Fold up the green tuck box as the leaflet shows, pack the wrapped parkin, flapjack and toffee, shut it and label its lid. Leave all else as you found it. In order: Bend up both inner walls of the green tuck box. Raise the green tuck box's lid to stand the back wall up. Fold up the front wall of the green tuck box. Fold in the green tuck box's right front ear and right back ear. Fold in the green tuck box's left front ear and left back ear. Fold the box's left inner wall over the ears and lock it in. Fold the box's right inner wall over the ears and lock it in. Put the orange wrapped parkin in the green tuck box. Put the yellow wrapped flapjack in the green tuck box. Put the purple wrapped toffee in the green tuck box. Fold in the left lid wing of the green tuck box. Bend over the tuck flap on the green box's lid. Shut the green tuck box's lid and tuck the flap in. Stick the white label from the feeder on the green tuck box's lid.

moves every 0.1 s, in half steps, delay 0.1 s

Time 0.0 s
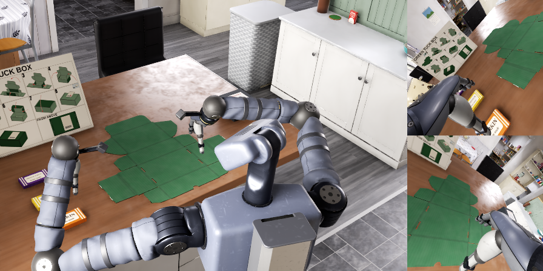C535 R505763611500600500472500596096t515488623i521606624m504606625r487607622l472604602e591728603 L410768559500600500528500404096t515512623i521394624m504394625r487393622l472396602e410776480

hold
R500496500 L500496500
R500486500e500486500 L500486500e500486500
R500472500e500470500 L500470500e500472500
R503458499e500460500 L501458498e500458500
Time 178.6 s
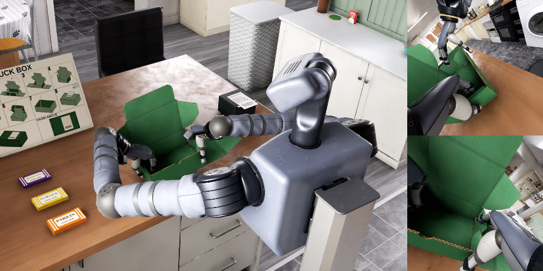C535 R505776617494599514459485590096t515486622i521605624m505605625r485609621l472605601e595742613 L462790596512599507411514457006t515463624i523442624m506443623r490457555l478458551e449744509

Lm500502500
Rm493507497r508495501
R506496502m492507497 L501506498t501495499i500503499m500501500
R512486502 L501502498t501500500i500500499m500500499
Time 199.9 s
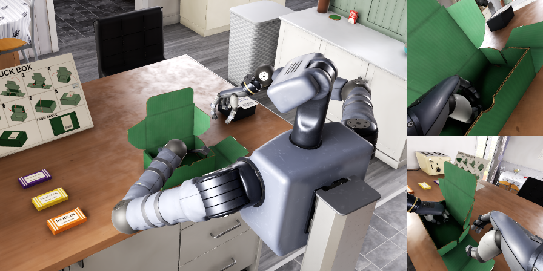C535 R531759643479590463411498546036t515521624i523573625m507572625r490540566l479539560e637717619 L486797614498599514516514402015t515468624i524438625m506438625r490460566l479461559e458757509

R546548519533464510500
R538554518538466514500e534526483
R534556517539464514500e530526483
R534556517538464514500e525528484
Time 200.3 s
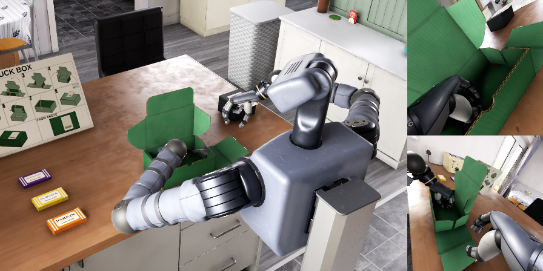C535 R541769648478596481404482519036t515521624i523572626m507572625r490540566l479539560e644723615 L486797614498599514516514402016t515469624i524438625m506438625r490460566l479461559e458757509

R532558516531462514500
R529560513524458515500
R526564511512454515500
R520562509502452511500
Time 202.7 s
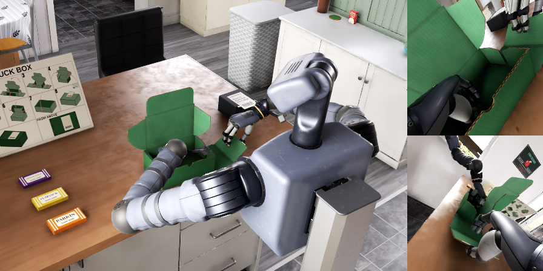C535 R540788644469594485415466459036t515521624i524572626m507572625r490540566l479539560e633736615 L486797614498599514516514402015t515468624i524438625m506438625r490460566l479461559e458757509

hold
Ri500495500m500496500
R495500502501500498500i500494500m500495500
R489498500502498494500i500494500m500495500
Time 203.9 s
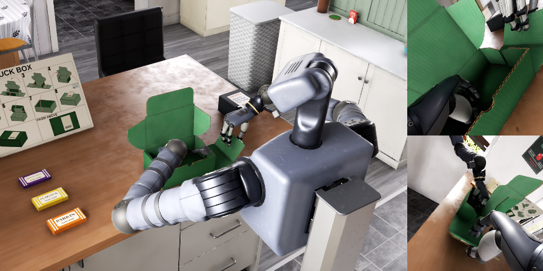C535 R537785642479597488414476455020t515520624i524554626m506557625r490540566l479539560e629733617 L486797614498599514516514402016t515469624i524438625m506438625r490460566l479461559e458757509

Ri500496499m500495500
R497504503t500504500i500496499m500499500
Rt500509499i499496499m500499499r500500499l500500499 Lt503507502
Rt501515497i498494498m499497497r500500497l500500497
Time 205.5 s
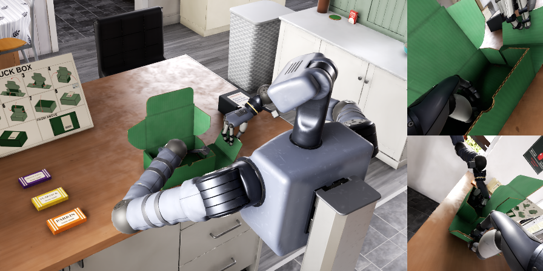C535 R537785642479597488414476455000t515532624i522545624m505546623r490541557l478541551e629733617 L486797614498599514516514402016t515469624i524438625m506438625r490460566l479461559e458757509

hold
R488488498502500494500t503520493i498492496m500493496r500502499
R477472492506500489500i497491496
R473464488506500489500t503522492m500491495
R474466489504500489500
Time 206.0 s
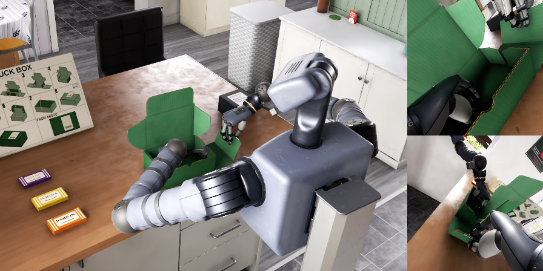C535 R534781641483598491413481455000t515532624i521545624m506546623r490543556l478542551e627730618 L486797614498599514516514402016t515469624i524438625m506438625r490460566l479461559e458757509

R474468490503500491500e483472511 Lt503506502
R474468490503500492500e483470511
R470470489505500493500
R466474488505500493500
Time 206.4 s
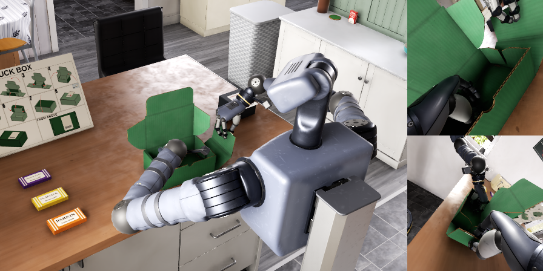C535 R529774637490599494412488454000t515532624i519545624m504546624r490543556l478542551e623724621 L486797614498599514516514402015t515468624i524438625m506438625r490460566l479461559e458757509

R465480485
R465484485501500496500t502520493m501490494
R467486486
R468488488501500498500
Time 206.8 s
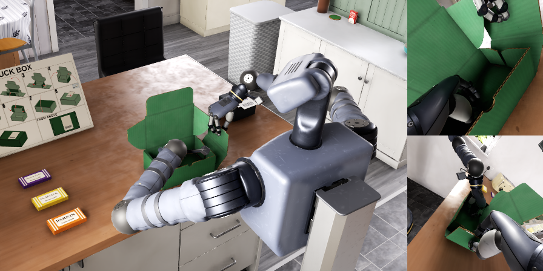C535 R523769633493600496412492453000t514532623i519545624m505546624r490543556l478542551e618722622 L486797614498599514516514402015t515468624i524438625m506438625r490460566l479461559e458757509

R479494494
R489500500
R495502502m499489493
hold
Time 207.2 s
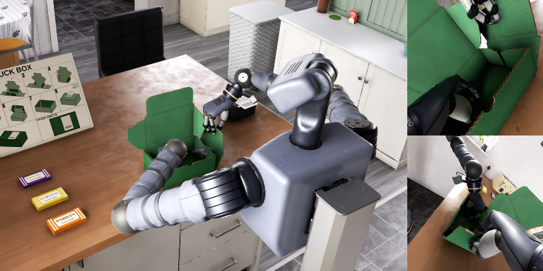C535 R520768631494600497412493454000t514532623i519545624m506546624r490543556l478542551e616721622 L486797613498599514516514402015t515468624i524438625m506438625r490460566l479461559e458757509

hold
hold
R485500499503500492500 Lt502507501
R476496491505500485500m499488492
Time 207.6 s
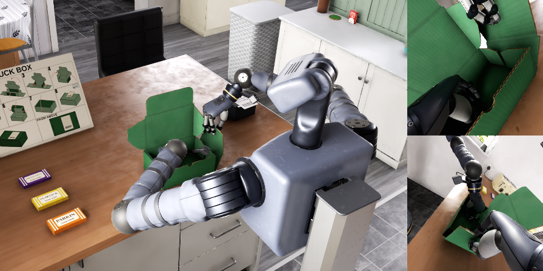C535 R519768631496600497412495453000t514532623i519545624m506546624r490543556l478542551e615721622 L486797614498599514516514402015t515468624i524438625m506438625r490460566l479461559e458757509

R472496490507500488500
R476500491505502491500
R484502496502502494500 Lt503506502
hold
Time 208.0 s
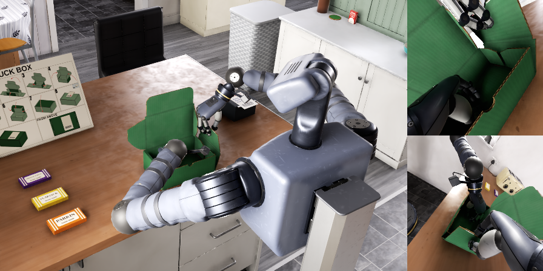C535 R515767629503600501411503454000t514532624i519545624m505546624r490543556l478542551e609718622 L486797614498599514516514402015t515468624i524438625m506438625r490460566l479461559e458757509

hold
hold
R504502508t500510497i501495498m500493496
R509500510t499500500i500501500m500499500
R513500511t500499500m499502500
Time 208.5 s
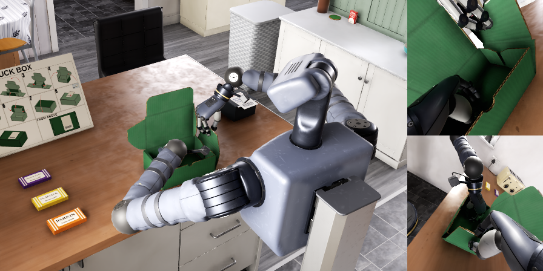C535 R516767629503600501411503454000t514532624i519545624m507546624r490543556l478542551e610718622 L486797613498599514516514402015t515468624i524438625m506438625r490460566l479461559e458757509

R513498511t500498500i499503501m498503500
R515498512t501498499i499505501m500504500e515490501
R517496512499500502500t501494500i498516501m500513501r500499502l500499501
R520490516497504508500t501485500i500525502m500521501r500496504l500500503
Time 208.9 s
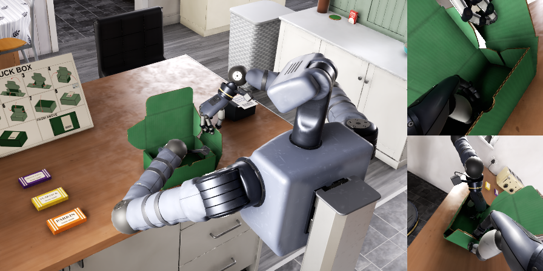C535 R519766631503600501411503454005t514528624i518546624m506549624r490543556l478542551e614717623 L486797614498599514516514402015t515468624i524438625m506438625r490460566l479461559e458757509

R525484520493506514500t501475499i501532501m500524501r500499507l501498505
R528480523491508518500t501472499i502524501m500523501r500499504l500499503
R530480522491510518500t500485500i504519500m501518500r500500502l501498504
R532482522491510520500t500497501r500500502 Lt502506502
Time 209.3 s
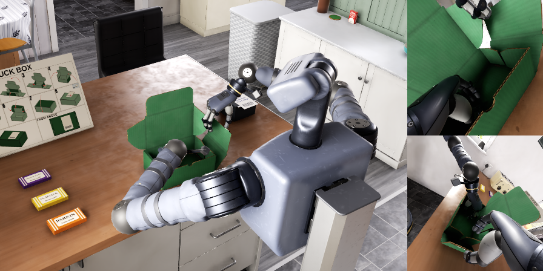C535 R524762634491600497409491459063t515500624i519579626m506578625r490541562l478540556e624719621 L486797614498599514516514402015t515468624i524438625m506438625r490460566l479461559e458757509

R534486523490510522500t500506501i503505500r500500502l501499503
R538500524490514522500t500507500r500500502
R544514525491516524500t500506500i501500500r500500502
R548522526490516526500r500500502l500500501 Lt502507502
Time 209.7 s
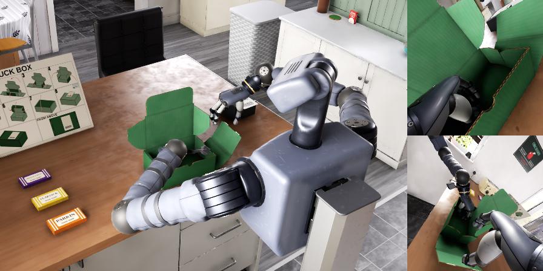C535 R532760638475596492409473468066t515505624i523586626m507586625r490540564l479539559e637724618 L486797613498599514516514402015t515468624i524438625m506438625r490460566l479461559e458757509

R550524527490518526500e567522469
R552524527492518527500
R549524524493518525500
R528516517
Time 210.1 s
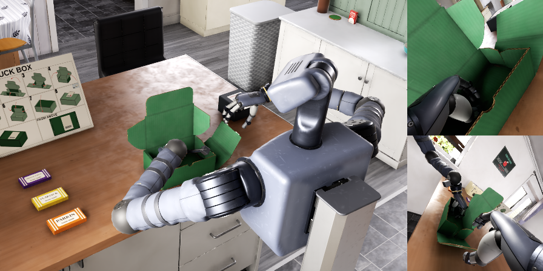C535 R543764643455589491413454482064t515507624i523586626m507586625r490540566l479539560e651729610 L486797614498599514516514402015t515468625i524438625m506438625r490460566l479461559e458757509

R507508509499504504500
hold
hold
R522530515498506510500 Lt502507501
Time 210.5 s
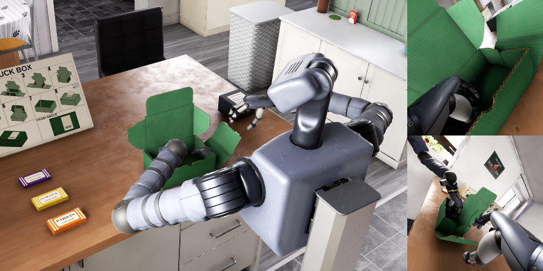C535 R545765644451587492414450486064t515507624i523586626m507586625r490540566l479539560e652729609 L486797614498599514516514402015t515468625i524438625m506438625r490460566l479461559e458757509

R543556522498512518500
R538566518496512522500 Lt502508501
R514560507496508522500
R496558501497506520500e491568471
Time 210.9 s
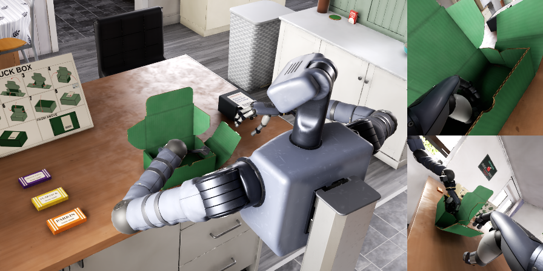C535 R551775647439579494421439492064t515507624i523586626m507586625r490540566l479539560e656738603 L486797614498599514516514402016t514469624i524438625m506438625r490460566l479461559e458757509

R488552498498506518500e486570469
R491536497498504512500e489546479
R496514501501502504500 Lt502507502
hold
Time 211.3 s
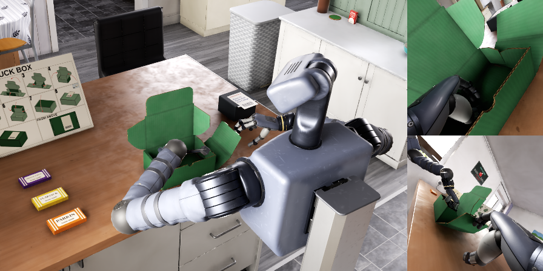C535 R550783646431572495428430496064t515507624i523586626m507586625r490540566l479539560e654748599 L486797614498599514516514402016t515469624i524438625m506438625r490460566l479461559e458757509

R499502504
R495502502
R482504498499498502500
R469504491498494506500e475532493
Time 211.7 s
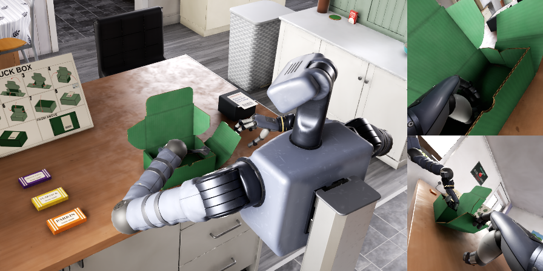C535 R548783645430571495429430495064t515507624i523586626m507586625r490540566l479539560e653749599 L486797614498599514516514402015t515468624i524438625m506438625r490460566l479461559e458757509

R462506488499494508500e467542490
R461508486499494508500e465540490
R462506488499494508500e465538490
R462508488499494508500e464536489 Lt502507502
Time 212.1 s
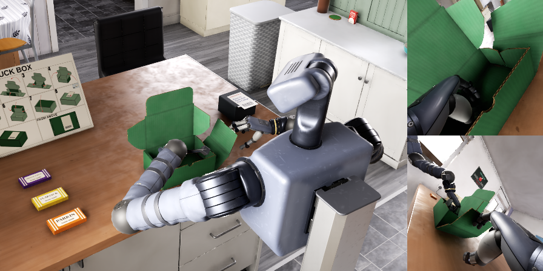C535 R540783641426567491434426492064t515507624i523586626m507586625r490540566l479539560e646757597 L486797614498599514516514402015t515468624i524438625m506438625r490460566l479461559e458757509

R464510487498492510500i501501499e462532493
R464512487496490511500
R466514488496488511500 Lt502506502
R466514488498488510500
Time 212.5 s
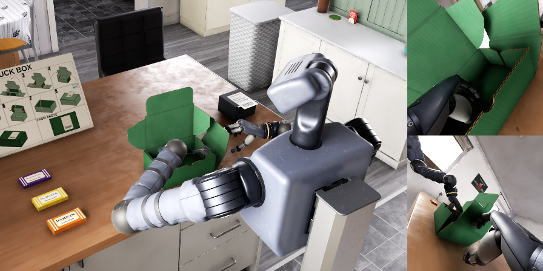C535 R533785638422560485441420489064t515507624i524586625m507586625r490540566l479539560e637763596 L486797614498599514516514402015t515468624i524438625m506438625r490460566l479461559e458757509

R464508487500488506500
R461500484500486500500
R461492486501486496500i500501501 Lt503507502
R461488486500486494500
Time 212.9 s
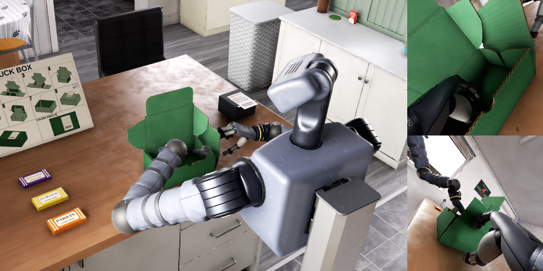C535 R526785634422559477443419484064t515507624i524585625m507586625r490540566l479539560e629764598 L486797614498599514516514402015t515468624i524438625m506438625r490460566l479461559e458757509

R461484486500484494500
R459484483503482492500i501504500
R451488476503480492500i502510500e459480525
R448490474503480492500i502515500m500503501
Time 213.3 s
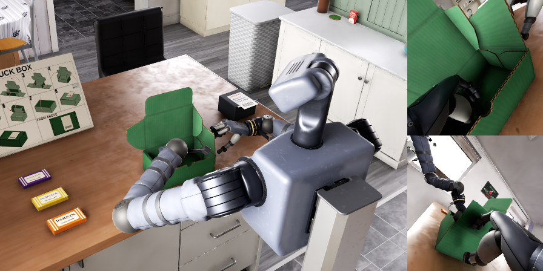C535 R520781631428562469442422476056t515507625i523575625m506581624r490540566l479539560e623761602 L486796614497599513516514402020t507473625i524438625m506438625r490460566l479461559e458757509

R457496478502486494500i502518501m500506502 Lt512502501
R473500486i502520500m500509502 Lt516499501
Ri502521500m500510502 L503528497t517498501
Ri502521499m500508501 L505528498t517498501
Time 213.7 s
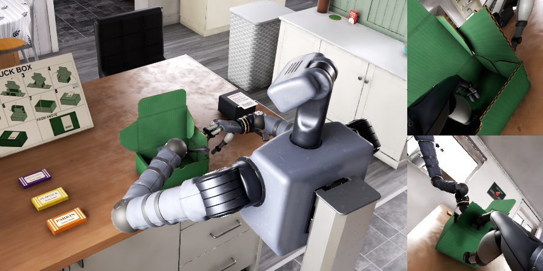C535 R516781628432564465442423471061t515507625i524581625m506585625r490540566l479539560e619759604 L485796613497599513516513402019t509472625i524438625m506438625r490460566l479461559e458757509

Ri501519499m500506501 L504528499t515498500
Ri501517498m500504500 Lt513499500
hold
Rm500498499 Lt507504501
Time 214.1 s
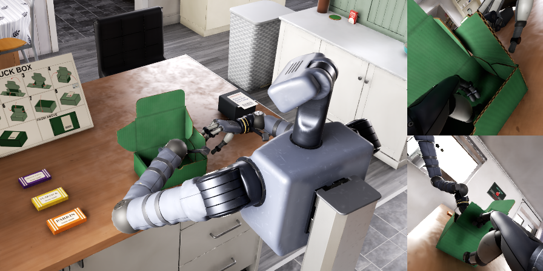C535 R516781628432564465443423471068t515507624i524590626m506591626r490540566l479539560e619759604 L486797614497599513516514402012t520465623i524438625m506438625r490460566l479461559e458757509

Rm500496499 Lt504506502
Ri500508498 Lt502508502
Ri500506499m500498500 Lt499509503
Ri500503499m500499500 Lt498510503
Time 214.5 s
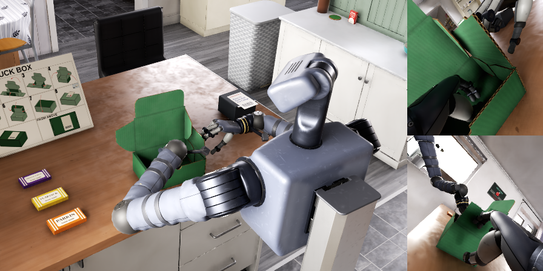C535 R516781628432564465443423471068t515507624i524593625m506587625r490540566l479539560e618759604 L486797614498599514516514402010t522463623i524438625m506438625r490460566l479461559e459757509

R495502502i500502500 Lt497511503
R502502505501506498500i499501500 Lt496512503
R524502511501518496500i499500500 Lt495513503
R543500518501526496500i499498500 L497522497t494514503
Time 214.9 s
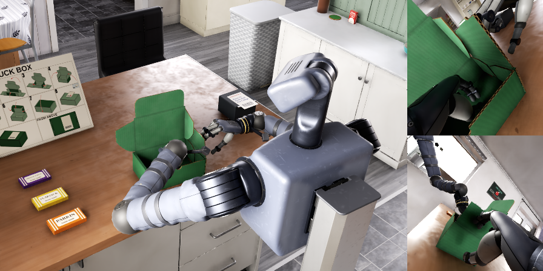C535 R517780629431565469440424474068t515507624i524593625m506587625r490540566l479539560e623760603 L486797614498599514516514402011t521464623i524438625m506438625r490460566l479461559e459757509

R551498519502530494500i500497500 L497518497t493515503
R549496518502528494500i500496500 L497512497t492516503
R545494516502524494500i500496501e569486485 L496502494t491516502
R541494517499522496500i500497501e559482490 L493494491t491516502
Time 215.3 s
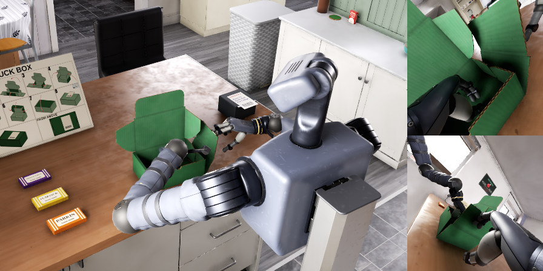C535 R528780633429568484433427486066t515507624i524589625m506587625r490540566l479539560e639759599 L486796614498599514517514402016t516469625i524438625m506438625r490460566l479461559e458757509

R538496514499518496500i500498500 L486488486500502500500
R536500513502512494500 L480486480500504500500t497505500
R531504514502508494500i500499500 L472488473500504500500t502493499
R527508514499506496500 L467498469500504500500t504489499
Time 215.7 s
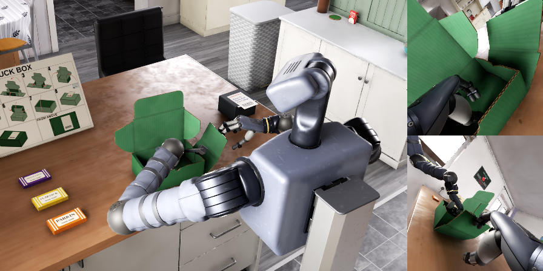C535 R536779637430571492429430492065t515507624i524587625m506587625r490540566l479539560e648755597 L482794610498599513515513402026t510479626i524438625m506438625r490460566l479461559e455755505

R520508509 L472506473500504500500t504490499
R512504507501502498500 L481512482500504500500
R506502502 L492516493
L499522497
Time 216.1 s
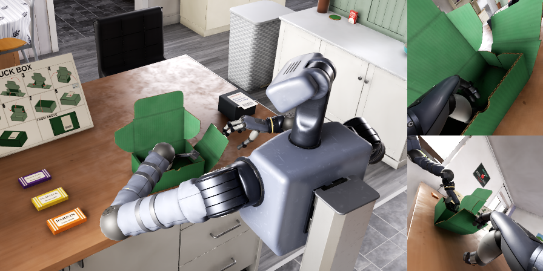C535 R539780638431572494428431494064t515507624i524586625m506587625r490540566l479539560e650755597 L478796606499599514512514402016t514469625i524438625m506438625r490460566l479461559e452755499

L503522499e503502499
L501526498t501499500
L497526501t503500500
hold
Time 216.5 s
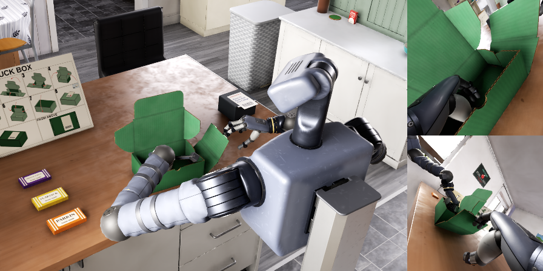C535 R539780637431572494428430494064t515507624i524586625m506587625r490540566l479539560e650755596 L478797605499599514512514402014t513467624i524438625m506438625r490460566l479461559e452754499

Lt504502501
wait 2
Lt504501501
R498502506
hold
